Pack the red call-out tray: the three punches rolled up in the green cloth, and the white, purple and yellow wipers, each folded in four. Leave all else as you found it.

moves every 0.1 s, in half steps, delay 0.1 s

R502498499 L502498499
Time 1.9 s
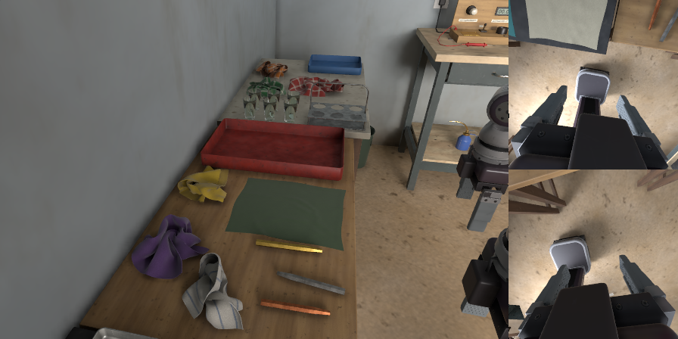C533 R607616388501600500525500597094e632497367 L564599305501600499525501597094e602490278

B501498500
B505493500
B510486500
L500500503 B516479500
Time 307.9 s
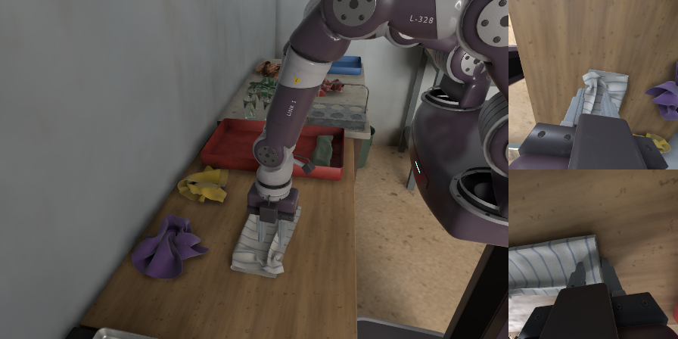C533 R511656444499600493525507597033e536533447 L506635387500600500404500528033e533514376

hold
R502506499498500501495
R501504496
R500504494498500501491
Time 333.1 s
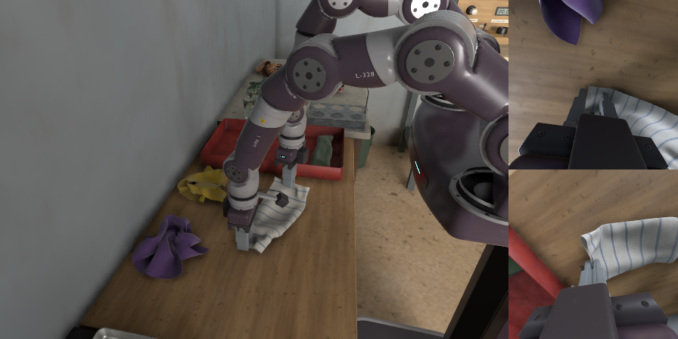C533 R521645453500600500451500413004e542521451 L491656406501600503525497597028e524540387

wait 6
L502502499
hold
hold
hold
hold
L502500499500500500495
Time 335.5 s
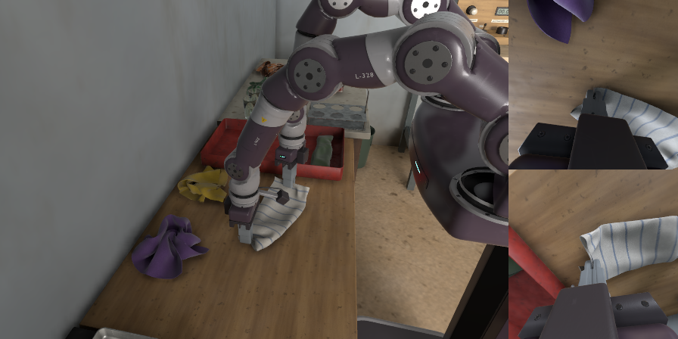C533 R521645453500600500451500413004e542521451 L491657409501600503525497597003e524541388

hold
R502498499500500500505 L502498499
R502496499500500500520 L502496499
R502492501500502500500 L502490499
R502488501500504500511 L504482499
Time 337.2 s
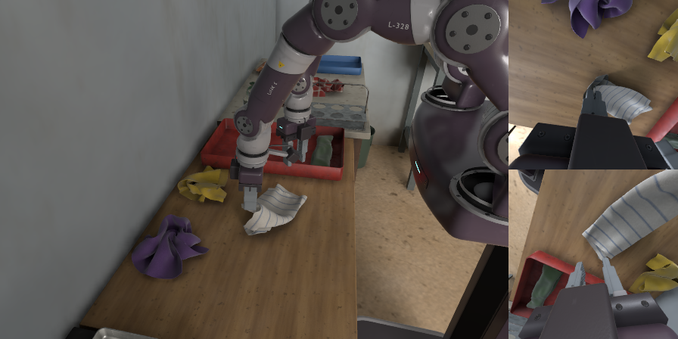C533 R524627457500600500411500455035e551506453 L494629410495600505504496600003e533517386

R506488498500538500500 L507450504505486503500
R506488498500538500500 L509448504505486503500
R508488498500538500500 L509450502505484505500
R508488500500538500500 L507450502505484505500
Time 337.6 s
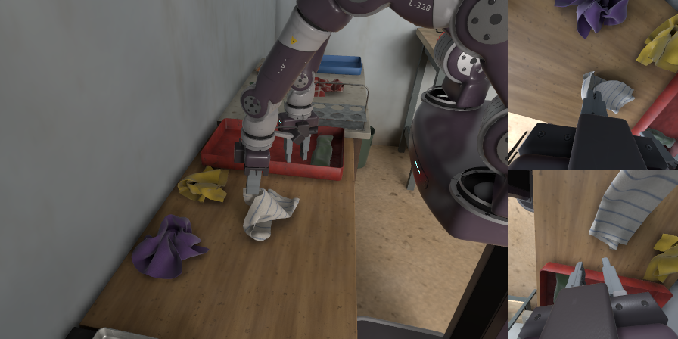C533 R525625457500600500402500482035e552504453 L496619411490599508493492599003e538508384

R506488500500538500500 L507450502505484505500
R506488498499538498500 L507450502505484505500
R506488498500536500500 L507450502505486505500
R506488498500536500500 L505448503505486505500
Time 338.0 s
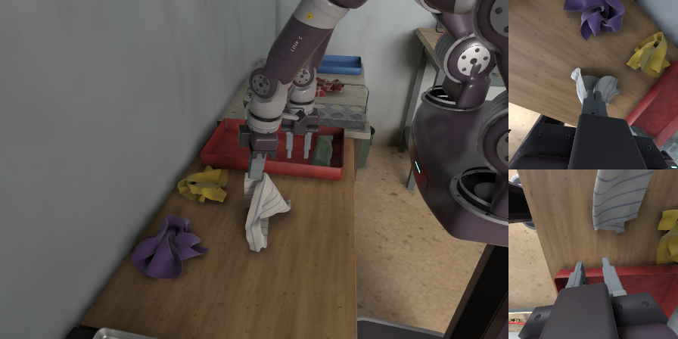C533 R526623457501600500401501511035e554502453 L497608412485598510482487597003e544501381

R506490498500538500500 L504448501505484503500
R506492498500538500500 L504450499507484502500
R504492499500538500500 L501452498507486504500
R503492497500538500500 L499450496507486504500
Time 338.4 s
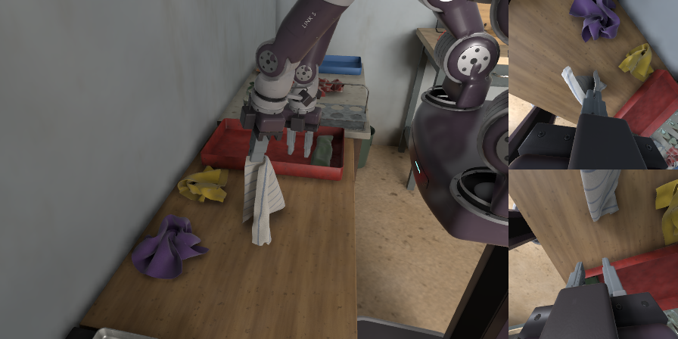C533 R527621457500600500408500538035e555500452 L497598412481597513471482594003e550494377

R505494497500538500500 L499448496509486504500
R505494497500538500500 L501450496509486504500
R503494497500536500500 L501450496507486504500
R503494497500538500500 L499450496507486504500
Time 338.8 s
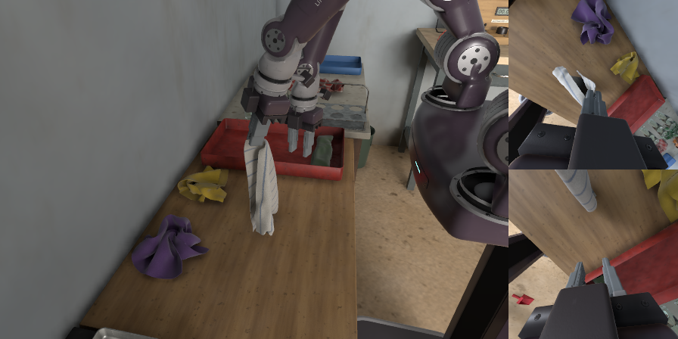C533 R528620456500600500423500563035e556499452 L497587412476596517463475589003e556488373

R505494497500538500500 L499452496507486502500
R505494497500536500500 L499450496507486502500
R503494497498536501500 L499448496509484504500
R503494497498538501500 L499450496509484504500
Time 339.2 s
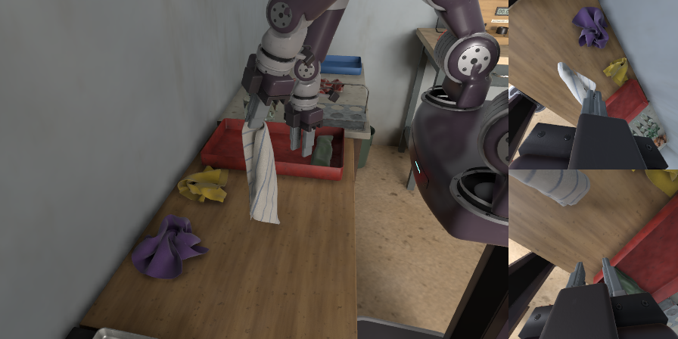C533 R528619456501600500443500582035e557498451 L496576411472594519454469583003e561484369

R505494497500538500500 L501450496507486504500
R505494497500536500500 L500450494507486504500
R503494497500534500500 L499456496507488504500
R503494497500530500500 L499462496507490502500
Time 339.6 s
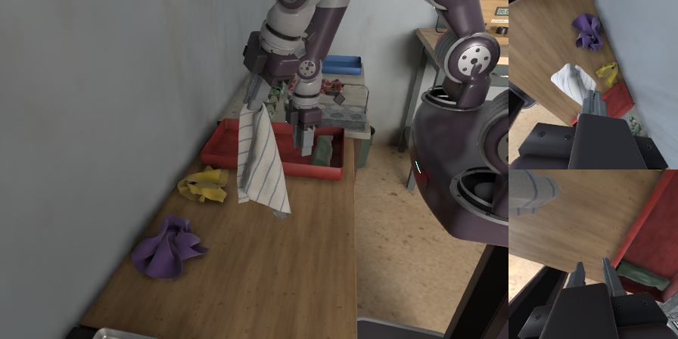C533 R529618455500600500468500595035e558497451 L496566410466592522446462575003e567481365

R501496498500520500500 L499472498504492501500
R502498499500512500500 L501482498502494501500
L502490499
hold
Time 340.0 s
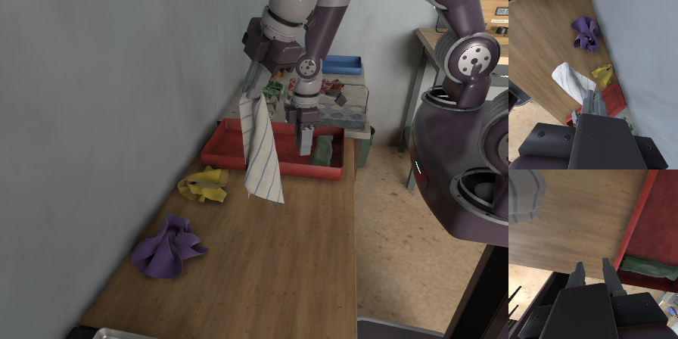C533 R529618455501600500482500598035e558497451 L495561410464591522443460572003e569479363

hold
hold
hold
hold
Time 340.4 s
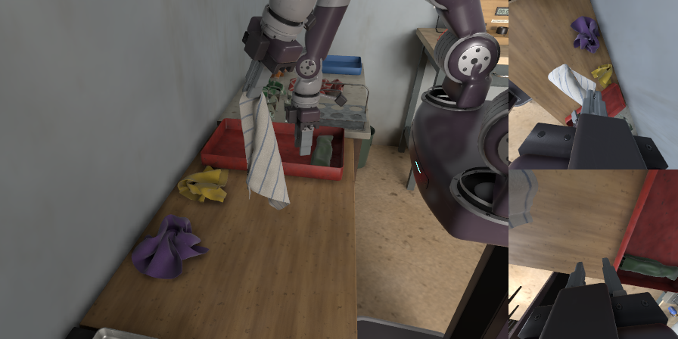C533 R529618455501600500482500598035e558497451 L495561410464591522443460572003e570479363

hold
hold
hold
hold
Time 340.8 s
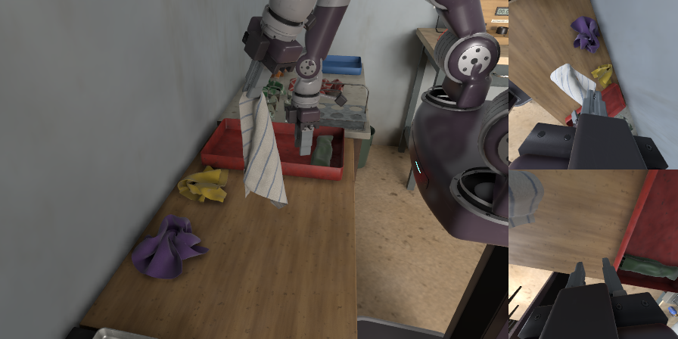C533 R529618455501600500482500598035e558497451 L495561410464591522443460572003e570479363

hold
hold
hold
hold
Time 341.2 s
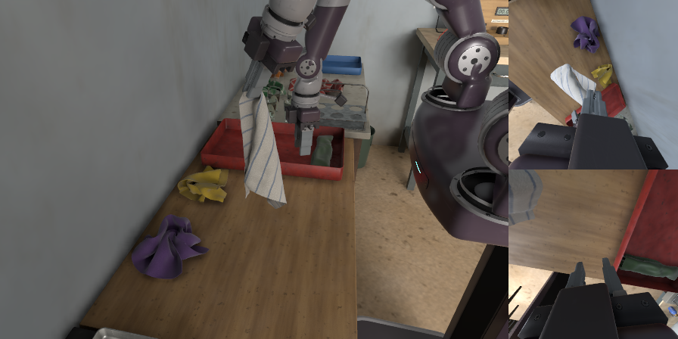C533 R529618455501600500482500598035e558497451 L495561410464591522443460572003e570479363

hold
hold
hold
hold
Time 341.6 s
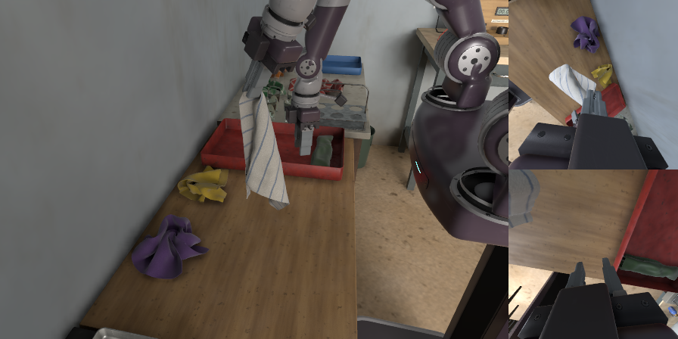C533 R529618455501600500482500598035e558497451 L495561410464591522443460572003e570479363

hold
hold
hold
hold
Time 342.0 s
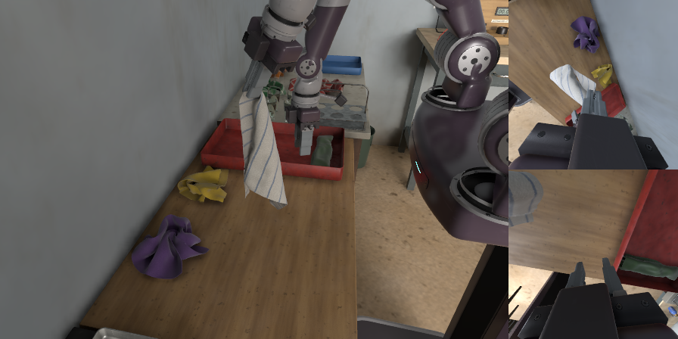C533 R529618455501600500482500598035e558497451 L495561410464591522443460572003e570479363

hold
hold
hold
hold
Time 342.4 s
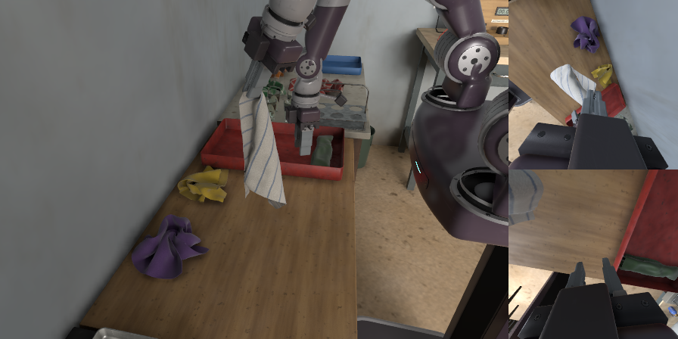C533 R529618455501600500482500598035e558497451 L495561410464591522443460572003e570479363

hold
hold
hold
hold
hold
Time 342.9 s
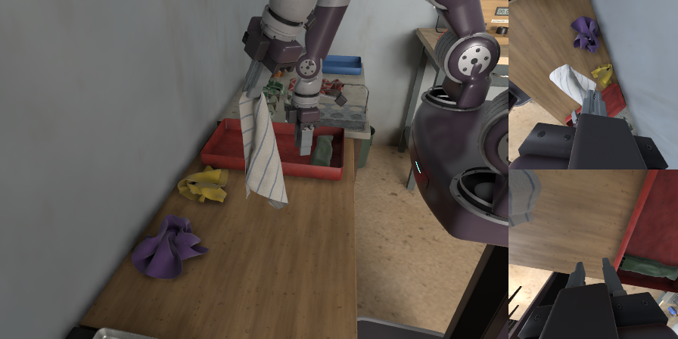C533 R529618455501600500482500598035e558497451 L495561410464591522443460572003e570479363

hold
hold
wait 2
L501498498502496499500
L501498498504490499500
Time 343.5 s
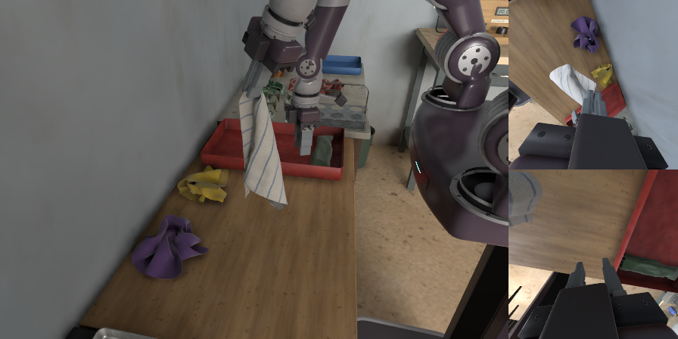C533 R529618455501600500482500598035e558497451 L495561410464591522443460572003e570479363

L501498498507484496500
L499498498509478496500
L499496496511472493500
L501496496513468493500
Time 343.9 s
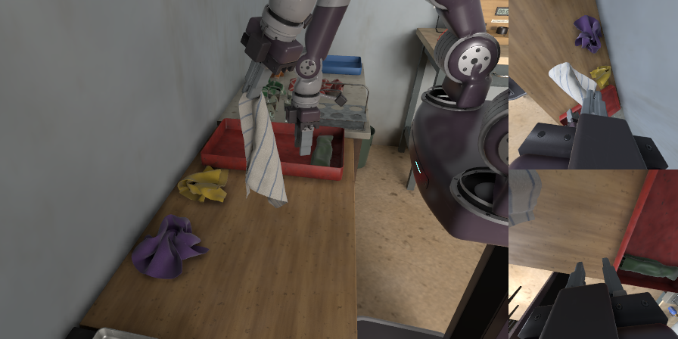C533 R529618455501600500482500598035e558497451 L495561409464590522434458563003e570479363

L501496496514466492500
L499498496514466492500
L499498496513466493500
L499498496513466493500
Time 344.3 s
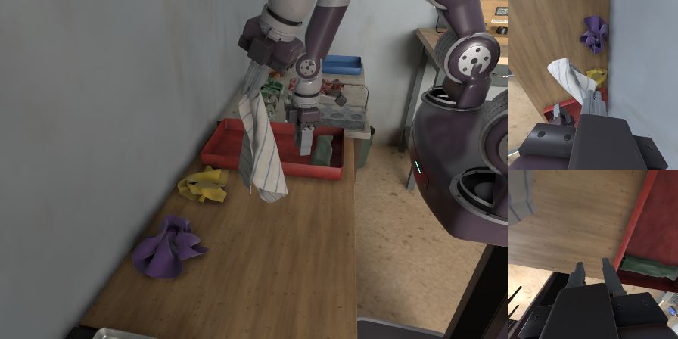C533 R529617455501600500482500598035e558497451 L495560409464590522419457540003e570479363

L501496496514468492500
L500496494514466492500
L500496494513466493500
L499498496513466493500
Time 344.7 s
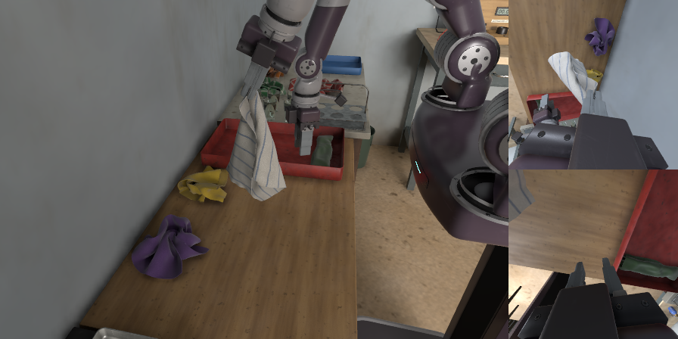C533 R529618455501600500482500598035e558497451 L494560408463590522409460514003e570479363

L499498496514466492500
L499498496514466492500
L501496496513466493500
L501496496513466493500
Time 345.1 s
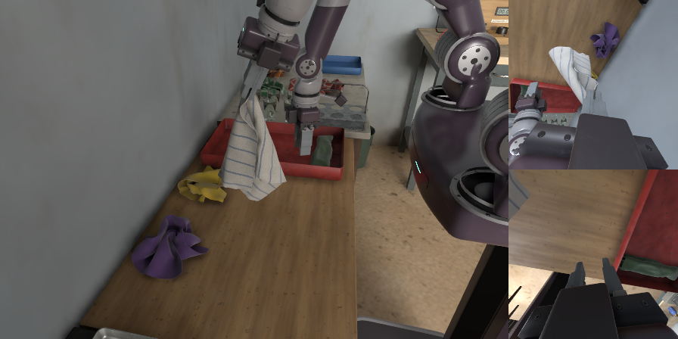C533 R529618455501600500482500598035e558497451 L493560407463590522407466486003e570479363

L501496496514466492500
L501498496514466492500
L499498496513468493500
L499498496513468493500
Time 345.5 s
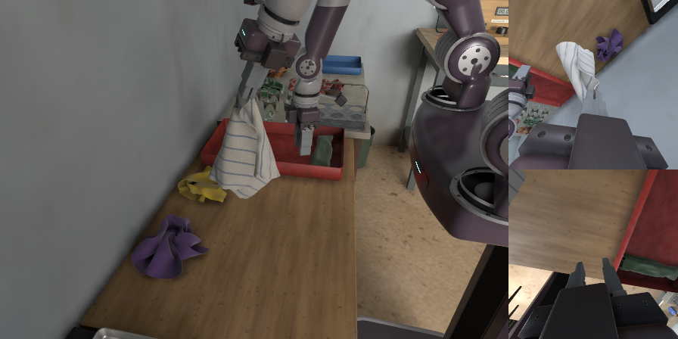C533 R529618455501600500482500598035e558497451 L493560406463590521411473463003e570479362

L501496496514466492500
L500498494513466493500
L500498494511470493500
L501498496511474493500
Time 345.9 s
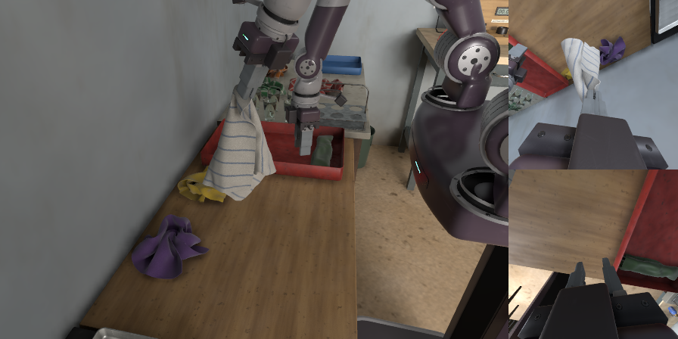C533 R529618455501600500482500598035e558497451 L493560405463591521424483437003e569479362

L501498498507482496500
L502498499504488499500
L502498499502494499500
hold
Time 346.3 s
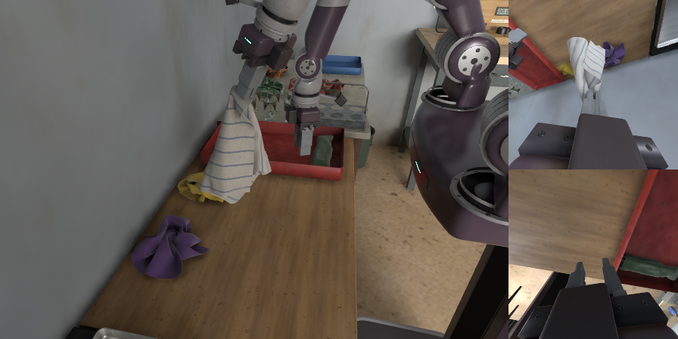C533 R529618455501600500482500598035e558497451 L492559405463591520434489426003e569479362

hold
hold
hold
hold
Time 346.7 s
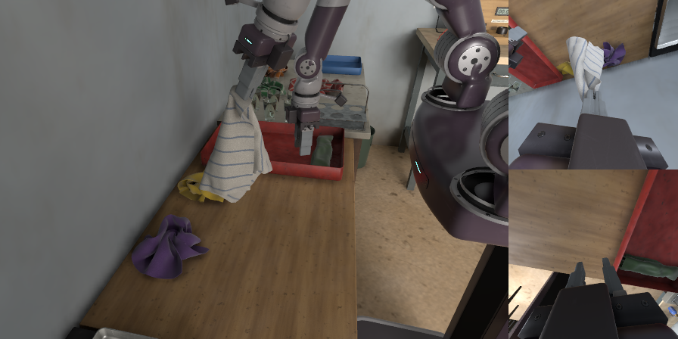C533 R529618455501600500482500598035e558497451 L492559405463591520434490425003e569479362

hold
hold
hold
hold
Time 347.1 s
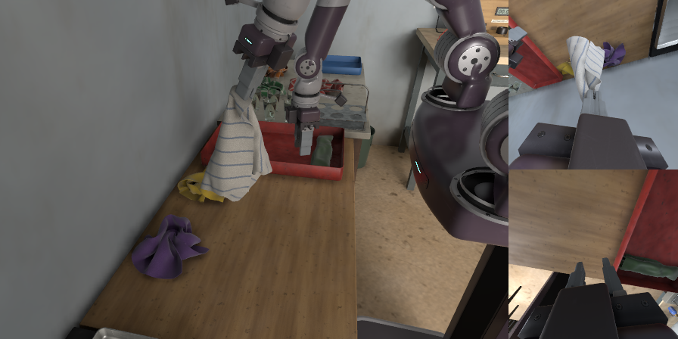C533 R529618455501600500482500598035e558497451 L492559405463591520434490425003e569479362

hold
hold
hold
hold
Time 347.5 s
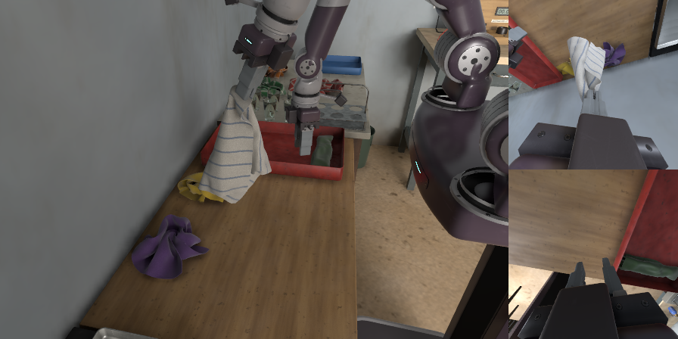C533 R529618455501600500482500598035e558497451 L492559405463591520434490425003e569479362

hold
hold
hold
hold
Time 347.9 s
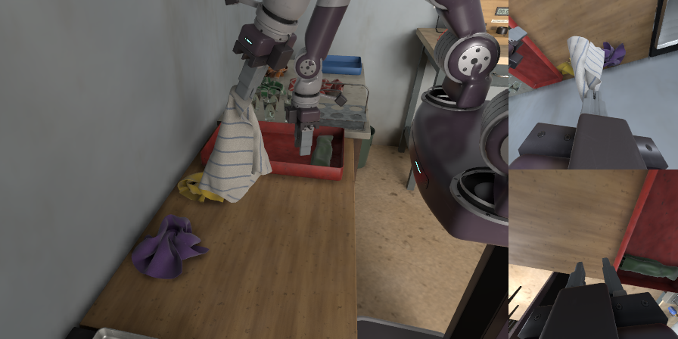C533 R529618455501600500482500598035e558497451 L492559405463591520434490425003e569479362

hold
hold
hold
hold
hold
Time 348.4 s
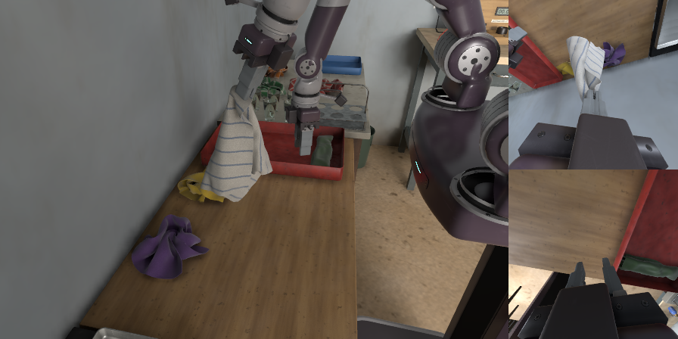C533 R529618455501600500482500598035e558497451 L492559405463591520434490425003e569479362

hold
hold
hold
hold
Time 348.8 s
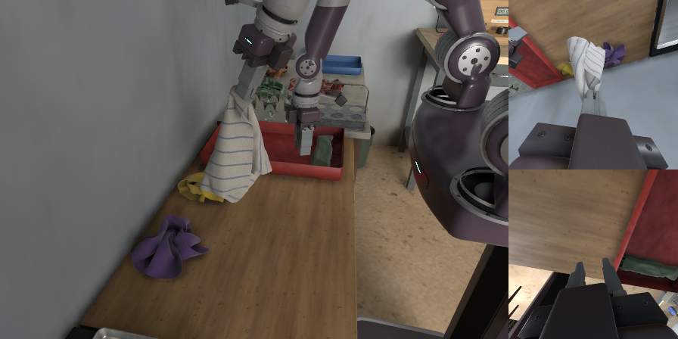C533 R529618455501600500482500598035e558497451 L492559405463591520434490425003e569479362

hold
hold
hold
hold
hold
